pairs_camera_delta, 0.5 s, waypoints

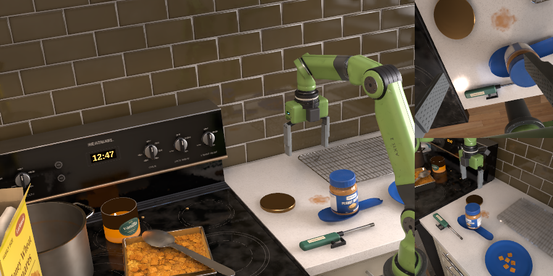R 280 23 1692, 7 91 42, 93 -21 29, 104. Camera 1833, -8 -91 -40

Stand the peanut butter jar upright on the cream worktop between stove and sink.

position x=+105 y=+65 z=-35 rotation rx=+19.8 ry=-1.6 rz=+2.5
